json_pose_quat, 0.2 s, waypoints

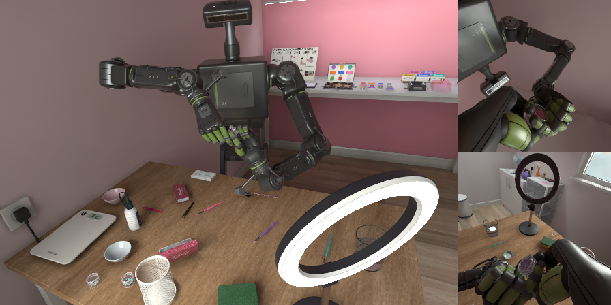R 453 13 278, -11 42 -90, 98 20 -3, 1, tips 14 32 123, 17 50 123, 6 47 61, -10 43 56, -22 42 51. L 454 14 322, 44 -32 84, 85 44 -28, 0, tips 17 -35 123, 17 -53 123, 7 -45 61, -10 -42 56, -22 -42 51. Base. Camera 1202 111 621, -89 -12 -45, -10 99 -8
{"right": {"position": [0.453, 0.013, 0.278], "rotation": [0.179, -0.619, -0.754, -0.129], "gripper": 0.001, "thumb": [0.014, 0.032, 0.123], "index": [0.017, 0.050, 0.123], "middle": [0.006, 0.047, 0.061], "ring": [-0.010, 0.043, 0.056], "little": [-0.022, 0.042, 0.051]}, "left": {"position": [0.454, 0.014, 0.322], "rotation": [0.800, 0.011, 0.283, -0.529], "gripper": 0.000, "thumb": [0.017, -0.035, 0.123], "index": [0.017, -0.053, 0.123], "middle": [0.007, -0.045, 0.061], "ring": [-0.010, -0.042, 0.056], "little": [-0.022, -0.042, 0.051]}, "base": [0.000, 0.000, 0.000]}

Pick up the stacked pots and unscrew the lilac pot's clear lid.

{"right": {"position": [0.452, 0.013, 0.279], "rotation": [0.172, -0.622, -0.752, -0.136], "gripper": 0.000, "thumb": [0.021, 0.071, 0.103], "index": [0.025, 0.015, 0.100], "middle": [0.006, 0.045, 0.063]}, "left": {"position": [0.456, 0.013, 0.321], "rotation": [0.802, 0.005, 0.287, -0.524], "thumb": [0.021, -0.074, 0.102], "index": [0.025, -0.017, 0.100], "middle": [0.007, -0.045, 0.064], "ring": [-0.010, -0.042, 0.057], "little": [-0.021, -0.042, 0.051]}}
